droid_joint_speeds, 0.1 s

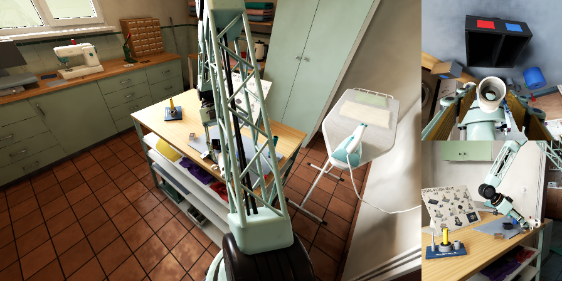R joints 38 46 105 -7 82 12, 398 -340 58, -69 40 -61, -63 -75 22, 72. Torso joints 82. Camera 37 147 642, 52 -57 -64, -74 -67 0

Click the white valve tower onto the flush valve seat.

[0.00, 0.01, 0.00, 0.00, -0.02, 0.00, 0.59, 0.000]
